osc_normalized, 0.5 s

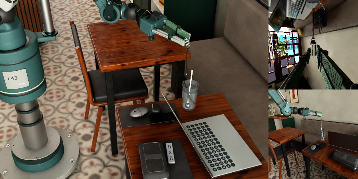R 552 798 1117, 81 56 -15, -56 83 6, 23. Camera 1881 273 1896, -78 18 -60, 24 97 -2

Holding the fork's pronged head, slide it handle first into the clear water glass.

[0.008, 0.016, -0.439, -0.025, -0.045, 0.056, 0.81]
